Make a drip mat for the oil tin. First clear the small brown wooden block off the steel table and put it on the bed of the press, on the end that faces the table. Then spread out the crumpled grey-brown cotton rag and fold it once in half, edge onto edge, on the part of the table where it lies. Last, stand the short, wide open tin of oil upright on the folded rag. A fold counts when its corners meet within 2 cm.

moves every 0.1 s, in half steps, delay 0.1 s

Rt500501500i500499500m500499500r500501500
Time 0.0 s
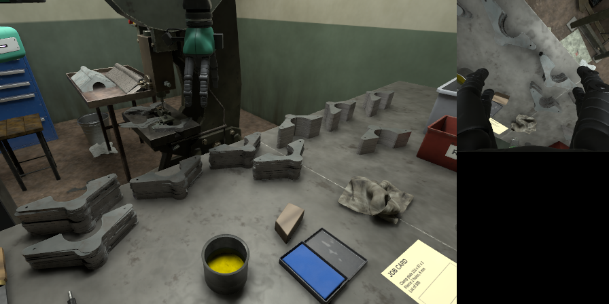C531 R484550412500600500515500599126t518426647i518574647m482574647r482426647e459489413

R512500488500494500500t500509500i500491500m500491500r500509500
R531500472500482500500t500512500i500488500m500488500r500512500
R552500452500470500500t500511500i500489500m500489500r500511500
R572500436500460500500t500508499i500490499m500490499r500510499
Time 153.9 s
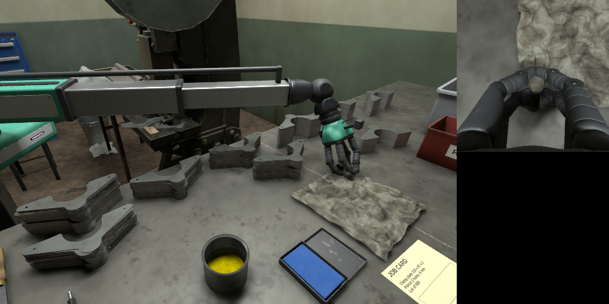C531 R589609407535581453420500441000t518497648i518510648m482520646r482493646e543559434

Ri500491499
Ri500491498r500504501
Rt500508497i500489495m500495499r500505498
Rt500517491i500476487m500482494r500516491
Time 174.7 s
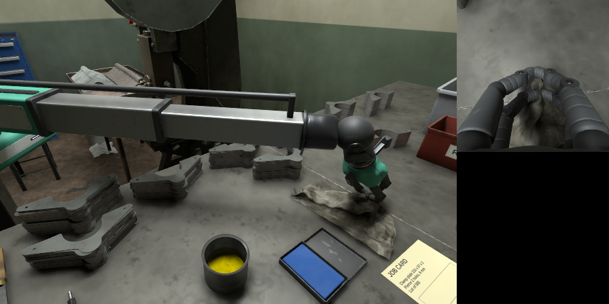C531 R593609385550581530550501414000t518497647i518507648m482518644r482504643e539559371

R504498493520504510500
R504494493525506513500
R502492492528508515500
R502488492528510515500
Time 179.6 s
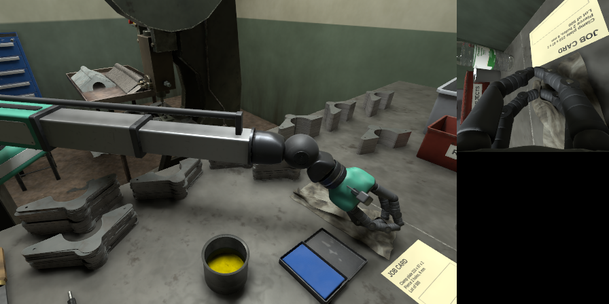C531 R586602350580555475440574470000t518497647i518507648m482518644r482503643e512568371

R494500482500504500500
R494500480500504500500
R493500477500504500500
R493500477500506500500
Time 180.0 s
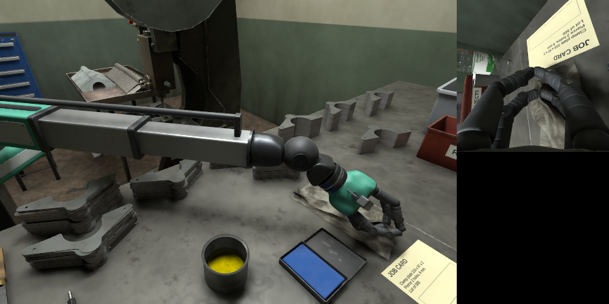C531 R584602346579555473439574472000t518497647i518507648m482518644r482503643e511568368

R494500482
R497500489500502500500
R499500495
hold
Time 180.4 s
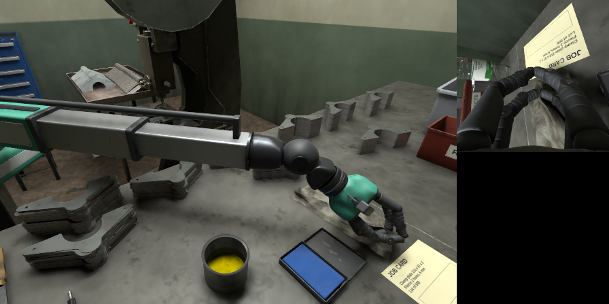C531 R583602343579555471439574473000t518497647i518507648m482518644r482503643e511568367

hold
Rt500527483i500460472r500525482
Rt500518488i500470481m500478491r500515489
Rt500499496i500493493m500490498r500495499
Rt500486499i500509498m500499502r500481503
Rt500487500i500512499m500501502r500479504
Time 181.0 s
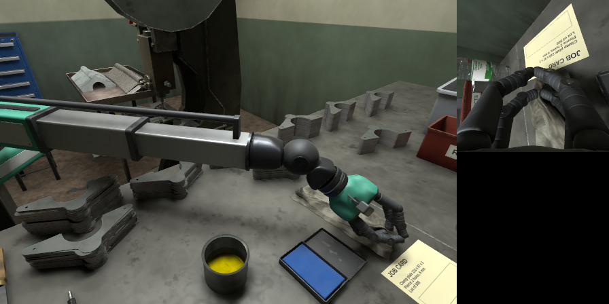C531 R583602343579555471439574473000t518494646i518506646m482516644r482499643e511568367

Rt500490501m500504503r500482504
Rm500502501r500492502
Rr500498500
Rr500501500
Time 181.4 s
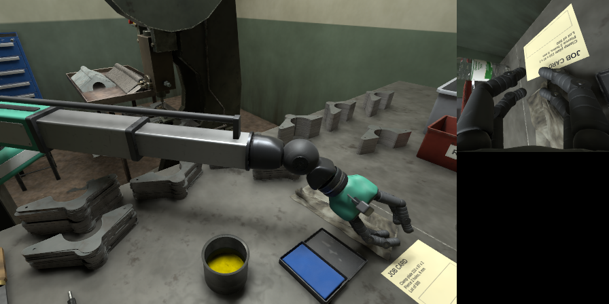C531 R583602343579555471439574473019t518482646i518518646m482518646r482481647e511568367

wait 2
R492498498501500498500
R483496497502500497500
R477492495504500493500
R475490494502500492500
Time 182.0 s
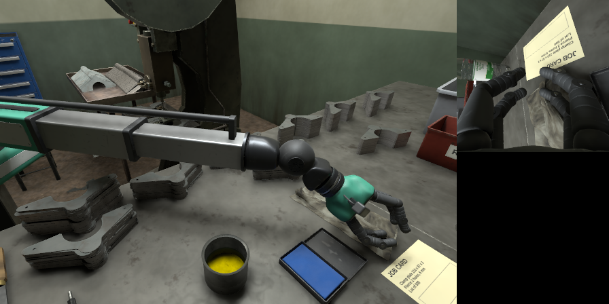C531 R580601342580553472441576475019t518482646i518518646m482518646r482482647e507568366

R478490494501500494500
R484494495503500495500
R493496496
hold
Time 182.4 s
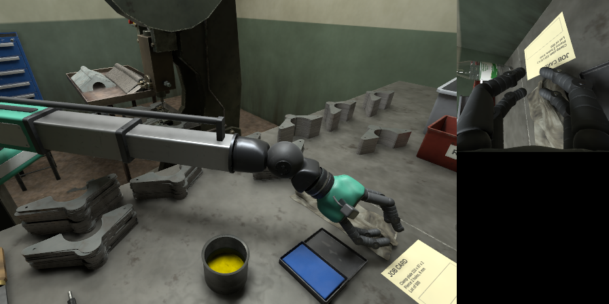C531 R577599341582550473444579476019t518482646i518518646m482518646r482482647e502568365

R500500500
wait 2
R500490500e501490503
R500474500e501474503
R500460500e499462502
R500458500e500458500
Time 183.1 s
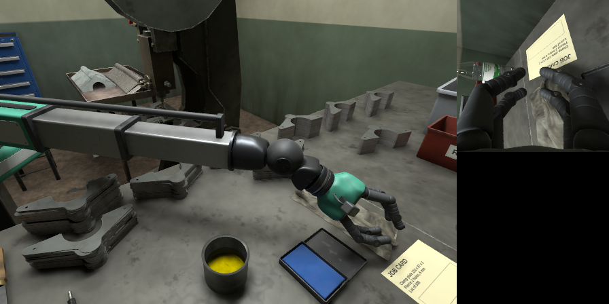C531 R577595341582550473443579476019t518482646i518518646m482518646r482482647e502563365

R500466500e500468500
R500484500e499484502
hold
hold
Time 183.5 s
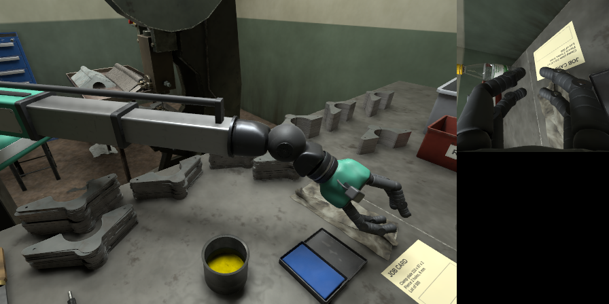C531 R577590341582551473443579476019t518482646i518518646m482518646r482482647e502558365

R503504507491500506500t500493500i500507500m500507500r500493500
R507510511483500513500t500484500i500516500m500516500r500485500
R510514518475500518500t500481500i500519500m500519500r500481500
R513516522470498522500r500486500
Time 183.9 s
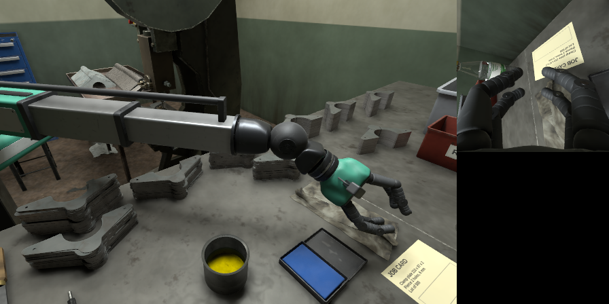C531 R578591343579553468438573469040t518471647i518527647m482527647r482473647e506559370

R515516525468498525500
R515514525469498528500
R515512525470498526500
R514508523470498526500
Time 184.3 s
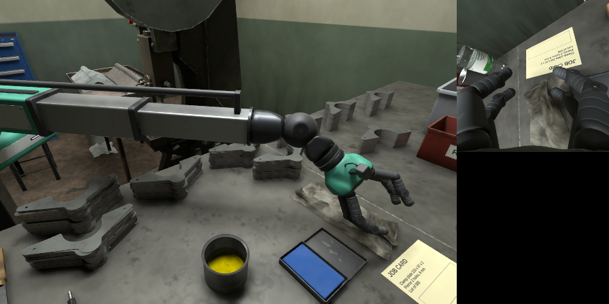C531 R581595348568558456427550453059t518462646i518538646m482537646r482462647e515559381

R515506525471498529500
R515506525471498529500
R515502525472498530500
R514500523473498528500
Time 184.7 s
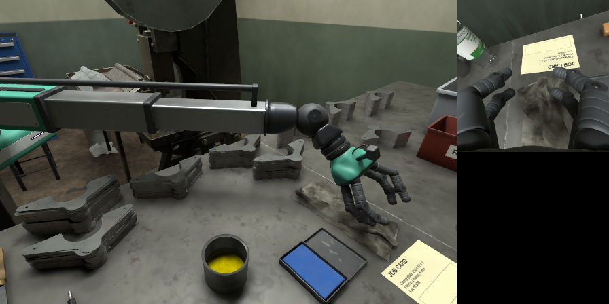C531 R584596353556561443420521443060t518462646i518538646m482538646r482462647e526559392

R512498519479498522500
R507498511486498515500
R503500507493500507500
hold
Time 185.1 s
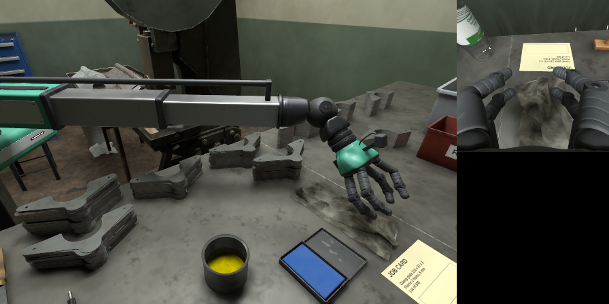C531 R585595356548560436419501441060t518462646i518538646m482538646r482462647e531559398

R500500500500500500500
R500500500
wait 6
R503504499502498501500t500508500i500492500m500492500r500509500
R505506499502498504500t500512500i500488500m500488500r500512500
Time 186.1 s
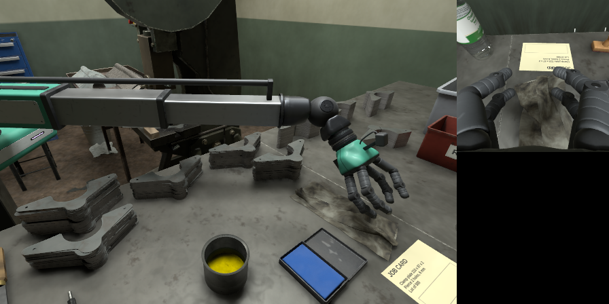C531 R585596356547560436419500441059t518462646i518538646m482537646r482462647e532559398

R505506499t500512500i500488500m500488500r500512500
R505506499502498504500t500512500i500488500m500488500r500513500
R507506497t500512500i500488500m500488500r500513500
R507506497503500502500t500512500i500488500m500488500r500513500
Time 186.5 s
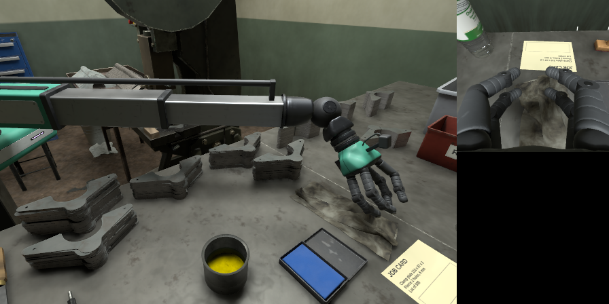C531 R587597356547563437420499440029t518478646i518523646m482523647r482477647e533559397

R505506499502498504500t500502500i500497500m500497500r500503499
R505506496502498504500t500507497i500489496m500489496r500512495
R507506497503498502500t500503500i500497500m500496500r500504500
R507506497502498504500i500497501
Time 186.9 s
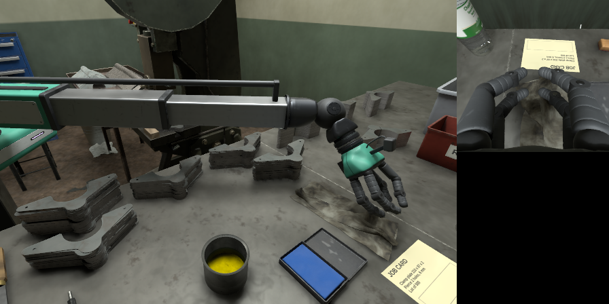C531 R588598355546565439421499439009t518487645i518512645m482512645r482489645e535559395

R508508495502498504500t500501500i500498500m500498500r500501500
R509508496504498505500t500512495i500482492m500482492r500517492
R509508496504498505500t500503499i500495498m500495498r500505498
R509508496502498504500t500507498i500490496m500490496r500511496
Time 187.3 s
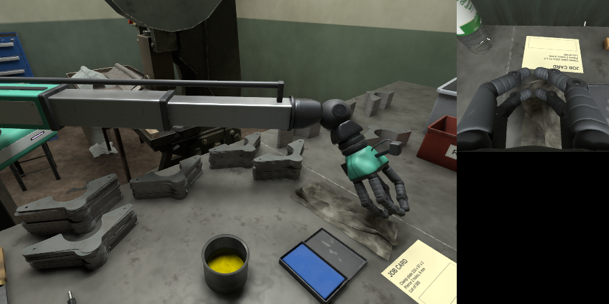C531 R590600355545568441422497437000t518493644i518505643m482506644r482494644e538559393

R508508495504498505500t500496502i500506503m500505502r500495502
R508508495504498505500m500504502r500495502
R509508496502498504500m500504502
R508508498505498503500i500502501
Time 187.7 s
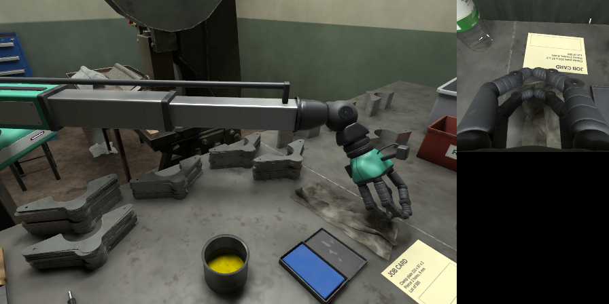C531 R592602354543571444423496436004t518490646i518510646m482510646r482491646e541559391

R507516497509498508500
R503522495512500512500
R504522498513500510500
R501518498511500509500
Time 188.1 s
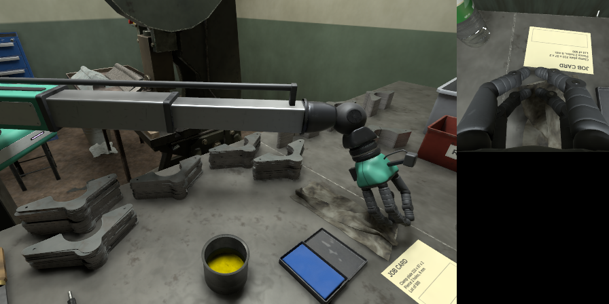C531 R593606353539577449424496435006t518489646i518511646m482511647r482490646e544559387

R501512498507500507500
hold
R500502500502500501500
hold
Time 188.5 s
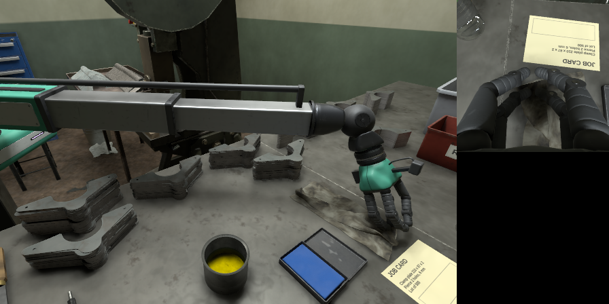C531 R593608353536581453424496435006t518489646i518511647m482511647r482490646e546559386

hold
R498500496501500498500t500495500i500505500m500505500r500494501
R493500493t500487500i500513500m500513500r500484500
R493500493t500480500i500521500m500521500r500473500
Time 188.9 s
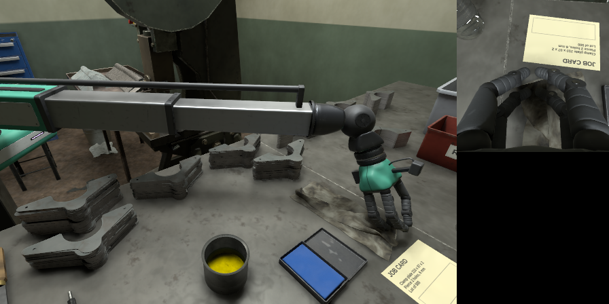C531 R592608353536581454424497435011t518486646i518513646m482513647r482487646e545559385

R496502495501500498500t500476500i500525500m500526500r500463498
R496500495t500476500i500525500m500525500r500460496
R496500495m500519500r500467495
R495500497t500492500r500478496
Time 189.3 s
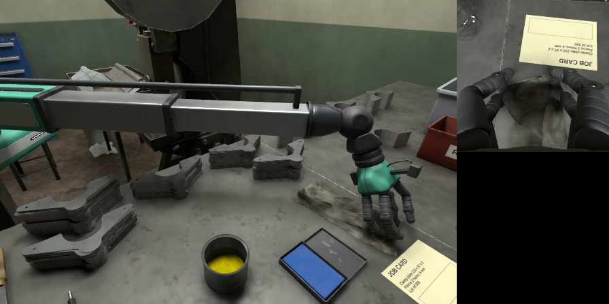C531 R591608352537581454424498435068t518457647i518541647m482541647r482448645e544559384

R495500497m500504500r500504502
R495500497r500515504
R496500495r500516504
R496500495r500510502
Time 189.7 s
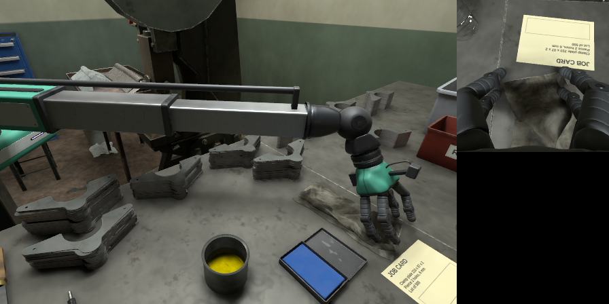C531 R590608351537581454424498435077t518453647i518546647m482547647r482446645e542559383

R495500497
R495500497
R496500495501500498500
R496500495
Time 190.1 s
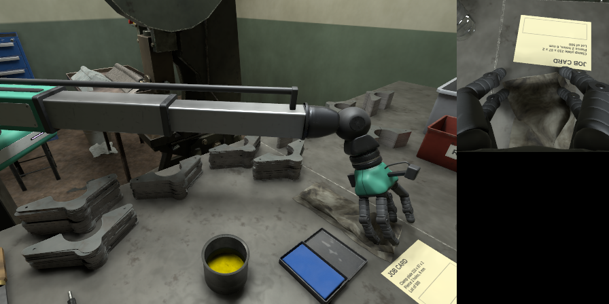C531 R589608350537581454424498435078t518453647i518547647m482547647r482453647e541559382

R495500497
R495500497
R496500495
R496500495
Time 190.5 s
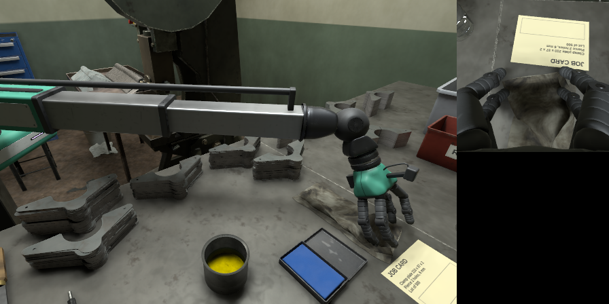C531 R588608349538581455424499435078t518453647i518547647m482547647r482453647e540559381

R495500497
R495500497
R496500495
R496502495
